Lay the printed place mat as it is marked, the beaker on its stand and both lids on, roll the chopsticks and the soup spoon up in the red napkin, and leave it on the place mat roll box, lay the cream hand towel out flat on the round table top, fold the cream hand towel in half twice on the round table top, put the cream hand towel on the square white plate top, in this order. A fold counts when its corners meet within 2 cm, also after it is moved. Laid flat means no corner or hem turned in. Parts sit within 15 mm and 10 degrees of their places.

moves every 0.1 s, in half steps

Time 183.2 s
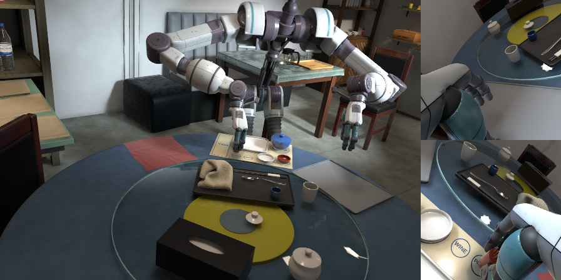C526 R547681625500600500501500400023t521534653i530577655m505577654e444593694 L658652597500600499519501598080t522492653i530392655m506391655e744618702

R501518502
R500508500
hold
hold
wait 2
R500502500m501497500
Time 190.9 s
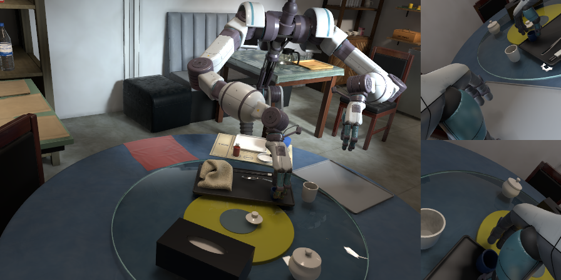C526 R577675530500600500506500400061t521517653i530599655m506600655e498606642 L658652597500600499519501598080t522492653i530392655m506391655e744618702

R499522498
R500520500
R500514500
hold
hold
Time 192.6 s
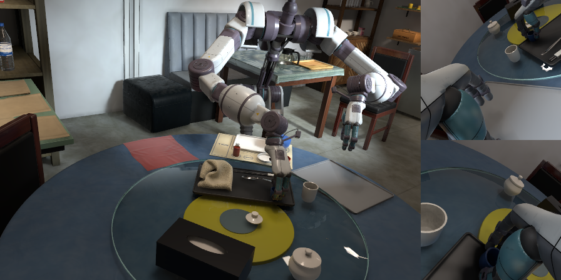C526 R577678530500600500506500400033t521528654i530581655m506582655e499607643 L658652597500600499519501598080t522492653i530392655m506391655e744618702

Rt500505499i500495499m500499499
Rt501511499i500493499
Rt501513498i500492498m500499499
Ri500492498
Rm500497499
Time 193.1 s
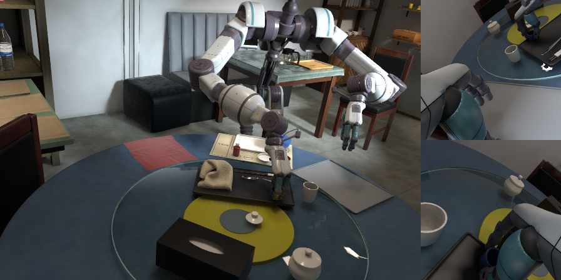C526 R577678530500600500506500400031t521529653i530580655m506582654e499607643 L658652597500600499519501598080t522492653i530392655m506391655e744618702

hold
Ri500491498
hold
Rt501511498m500496499
R500498500
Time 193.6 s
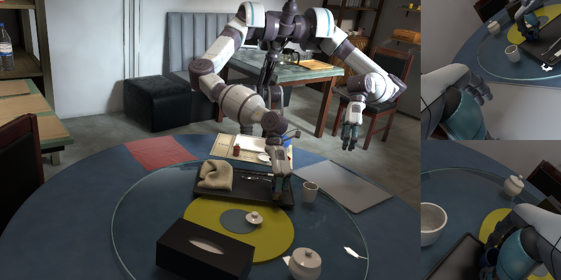C526 R577678530500600500506500400031t521529653i531580655m506581654e499607643 L658652597500600499519501598080t522492653i530392655m506391655e744618702

R500492500t501512498
R500484500i499491497
R500474500
R500466500t502513498
R500462500
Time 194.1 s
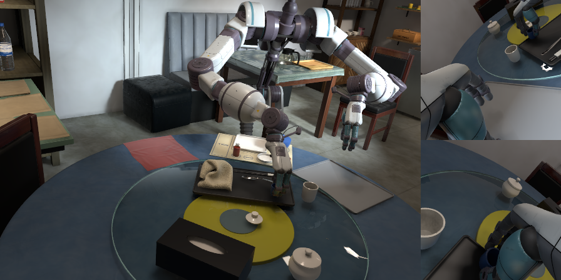C526 R577674530500600500506500400030t521529653i530580655m506581654e498606642 L658652597500600499519501598080t522492653i530392655m506391655e744618702

R500464507i499491498
R496470519
R494480538502502499500t502514497i500490497e467488512
R489490560e455492522
R489498574500502500500e449498531
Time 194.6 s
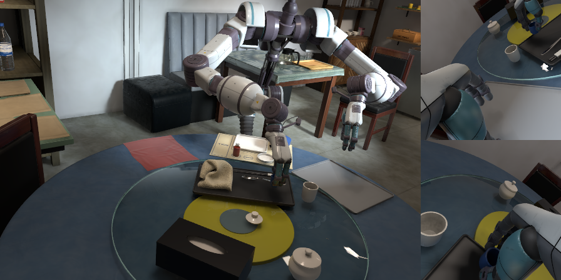C526 R576667537500600500506500400030t521530653i530580655m506581654e492603645 L658652597500600499519501598080t522492653i530392655m506391655e744618702

R486498581500504500500e446502535
R486500585e449500536
R486502585503504501500e449500536
R488500584e454498535
R488504584503502501500e456500536
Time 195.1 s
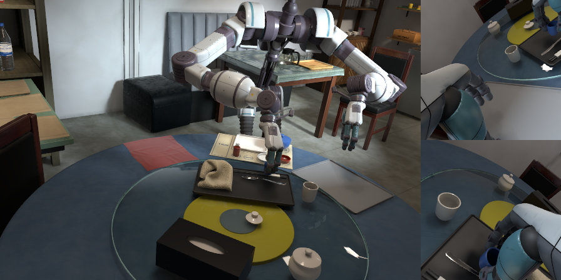C526 R572667558500600499503499400030t521530653i531580655m506581654e478603654 L658652597500600500519501598080t522492653i530392655m506391655e744618702

R487502583502502499500e457496537
R485502584502504499500e459496536
R486502585e461496535
R486502585503502501500e462496534
R487500583503502501500e465494535
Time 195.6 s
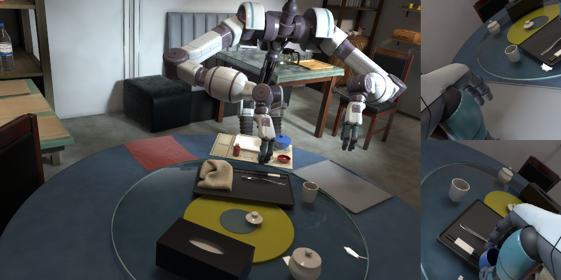C526 R569668579500600499500499400030t521530653i531580655m506581654e468602664 L658652597500600499519501598080t522492653i530392655m506391655e744618702

R486502585503504501500e467494534
R488500584e468494535
R486502585503504501500e470494534
R487500583e470492534
R487504583e471494533
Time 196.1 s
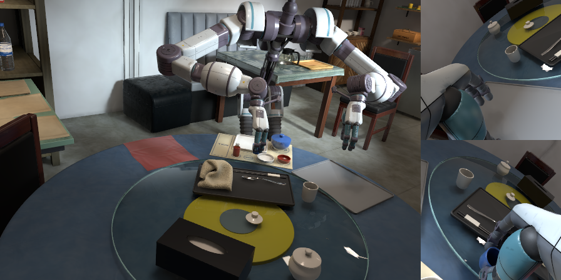C526 R565668601500600500497500400030t521530653i531580655m506581654e459601673 L658652597500600499519501598080t522492653i530392655m506391655e744618702

R488508577500502500500e475494531
R488512570
R492522560
R492534550503502501500
R495540537
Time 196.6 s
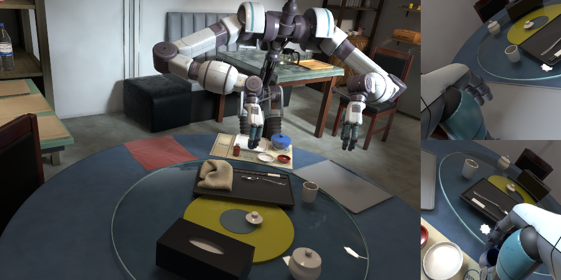C526 R563671617500600500496500400030t521530653i531580655m506581654e454601680 L658652597500600499519501598080t522492653i530392655m506391655e744618702

R496540524
R497538514
R499536506
R501530502
R501520502
